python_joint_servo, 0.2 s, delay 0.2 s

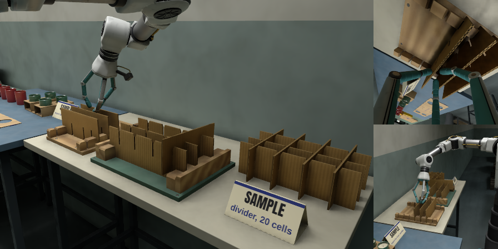R joints 95 16 -109 83 -68 48 54, 517 182 107, -3 47 -88, -100 -6 0, 21, tips 0 -16 199, 15 9 199, -15 9 199. Torso joints 355. Camera -45 -765 380, 71 64 -30, 67 -74 1
arm.servo_j([1.662, 0.281, -1.909, 1.456, -1.188, 0.838, 0.941])
arm.gripper.move(0.021)
arm.move_thumb(0.000, -0.016, 0.199)
arm.move_index(0.015, 0.009, 0.199)
arm.move_middle(-0.015, 0.009, 0.199)
torso.move(0.355)

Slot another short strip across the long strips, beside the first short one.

arm.servo_j([1.639, 0.275, -1.917, 1.442, -1.200, 0.822, 0.931])
arm.gripper.move(0.006)
arm.move_thumb(0.000, -0.008, 0.199)
arm.move_index(0.008, 0.005, 0.199)
arm.move_middle(-0.008, 0.005, 0.199)
